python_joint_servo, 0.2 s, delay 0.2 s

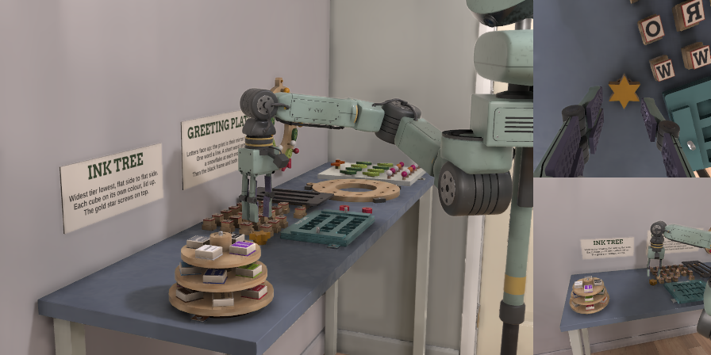R joints 73 103 -78 105 -74 97 -109, 675 -153 78, 0 0 -100, -61 -79 -1, 42. Torso joints 560. Camera 445 1316 450, 14 -97 -19, -99 -14 0
arm.servo_j([1.278, 1.799, -1.369, 1.828, -1.295, 1.696, -1.897])
arm.gripper.move(0.042)
torso.move(0.560)

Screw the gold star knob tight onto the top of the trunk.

arm.servo_j([1.281, 1.794, -1.379, 1.832, -1.305, 1.691, -1.900])
